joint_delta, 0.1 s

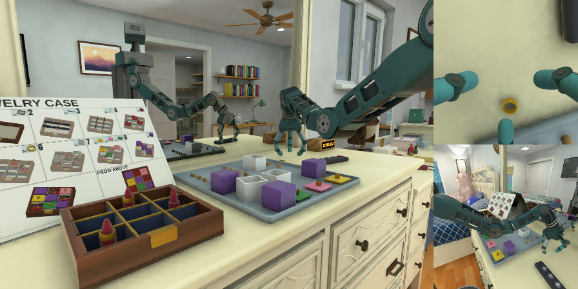R joints 22 50 66 -21 -81 -153, 617 -265 41, -1 -3 -100, -60 80 -2, 66, tips 0 -41 148, 36 21 148, -36 21 148. Torso joints 692. Base. Camera -12 586 238, 79 -59 -15, -60 -80 -2

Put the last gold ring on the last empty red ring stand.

R471521457417456648480t500512489i490494488m511494488 B500500500
